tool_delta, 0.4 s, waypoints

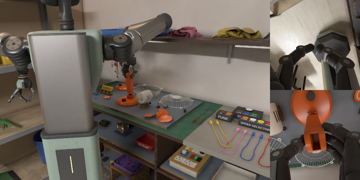R -45 375 1463, -5 100 3, -76 -6 65, 27, tips 0 -22 144, 23 21 146, 0 23 146, -23 21 146. L -728 480 1296, 0 100 -1, 94 1 33, 3, tips 0 11 145, 23 -103 129, 0 -9 146, -23 -103 129. Base. Camera 1369, -1 31 95, 100 2 0

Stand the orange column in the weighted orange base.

R502498508500500500485t500538479i500477491m500475490r500477491 L499500499500500500499t500500499i500500500m500500500r500500500 B500500501
